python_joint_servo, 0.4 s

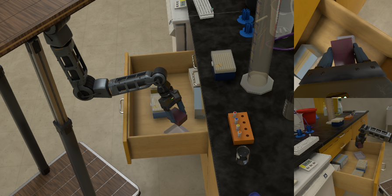R joints 72 2 -23 103 -17 -84 -138, 570 -415 699, 0 -46 -89, -100 3 -2, 63. Torso joints 366. Camera -343 -1262 2118, 46 53 -72, 69 -72 -9
arm.servo_j([1.264, 0.041, -0.407, 1.794, -0.289, -1.466, -2.414])
arm.gripper.move(0.063)
torso.move(0.366)

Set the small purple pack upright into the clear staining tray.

arm.servo_j([1.250, 0.062, -0.384, 1.577, -0.327, -1.312, -2.282])
arm.gripper.move(0.061)
